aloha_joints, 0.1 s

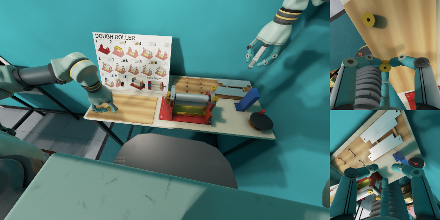R joints 119 31 -121 62 -96 108 -39, 604 -290 227, 0 0 -100, -88 -48 0, 36, tips 0 -26 147, 23 13 146, -23 13 147. L joints 90 73 -95 129 -126 105 33, 360 343 54, 0 0 -100, 99 16 0, 21, tips 0 19 132, 15 -8 133, -16 -9 132. Torso joints 308. Base. Camera 96 14 511, 56 10 -82, 18 -98 0
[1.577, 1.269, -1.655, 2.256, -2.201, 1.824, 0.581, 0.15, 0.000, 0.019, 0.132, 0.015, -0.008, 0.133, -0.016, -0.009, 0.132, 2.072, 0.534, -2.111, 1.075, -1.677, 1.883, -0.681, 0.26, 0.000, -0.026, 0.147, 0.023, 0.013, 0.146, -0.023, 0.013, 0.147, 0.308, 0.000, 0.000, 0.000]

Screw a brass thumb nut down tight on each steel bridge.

[1.598, 1.052, -1.554, 2.272, -2.173, 1.946, 1.191, 0.04, 0.000, 0.016, 0.130, 0.008, -0.005, 0.128, -0.010, -0.007, 0.129, 2.092, 0.552, -2.090, 1.226, -1.668, 1.839, -1.006, 0.26, 0.000, -0.026, 0.146, 0.023, 0.013, 0.147, -0.023, 0.013, 0.147, 0.307, 0.000, 0.000, 0.000]
